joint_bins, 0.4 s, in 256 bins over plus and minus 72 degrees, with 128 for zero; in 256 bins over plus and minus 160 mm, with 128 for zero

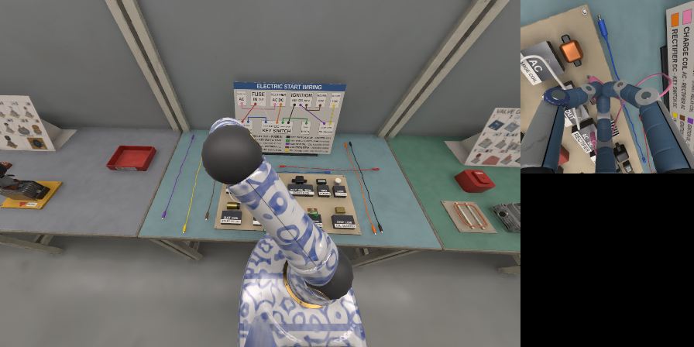R joints -60 40 -40 106 36 31 51, 523 230 115, 28 2 -96, 62 -77 16, 4, tips 0 -15 146, 8 -3 143, -7 -2 143. Torso joints 578. Base. Head 0 55. Camera 12 151 771, 57 0 -82, 0 -100 0

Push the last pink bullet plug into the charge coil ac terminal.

82 146 104 125 104 138 153 6 128 128 128 128 128 128 128 128 128 127 128 128 128 128 128
